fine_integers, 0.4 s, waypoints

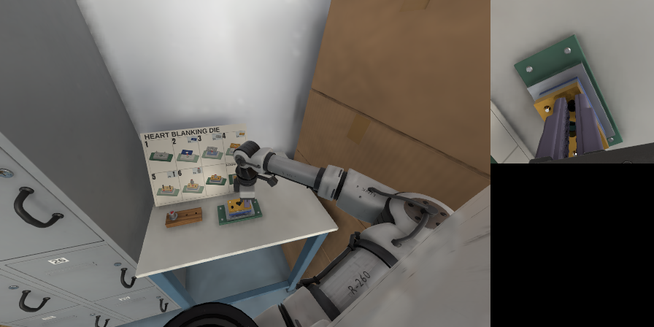R 587 -226 70, 1 -1 -100, -89 46 -1, 8. Base. Camera 246 -40 570, 69 -36 -63, -47 -89 0
58688,-22631,7039,-16280,26790,-166,824,0,0,0

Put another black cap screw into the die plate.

58702,-22634,6946,-12353,28743,-91,2324,-8,2,0
